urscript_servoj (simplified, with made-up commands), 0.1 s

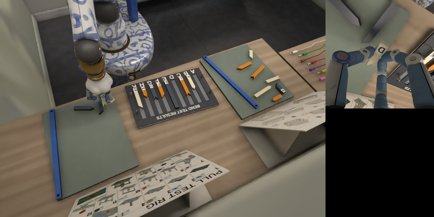R joints 25 12 3 129 -4 39 -102, 372 -134 80, 0 -4 -100, 10 99 -4, 9, tips 0 -18 146, 6 8 141, -5 8 142. Torso joints 557. Base. Camera 846 -124 751, -44 23 -87, 42 91 3
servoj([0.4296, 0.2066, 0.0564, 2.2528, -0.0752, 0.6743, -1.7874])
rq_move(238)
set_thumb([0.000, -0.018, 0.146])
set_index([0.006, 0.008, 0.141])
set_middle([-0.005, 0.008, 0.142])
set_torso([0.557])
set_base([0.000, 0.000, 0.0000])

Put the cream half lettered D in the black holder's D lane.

servoj([0.4274, 0.2058, 0.0568, 2.2533, -0.0768, 0.6744, -1.7839])
rq_move(255)
set_thumb([0.000, 0.005, 0.134])
set_index([-0.009, -0.005, 0.129])
set_middle([0.010, -0.006, 0.129])
set_base([0.000, 0.011, 0.0000])
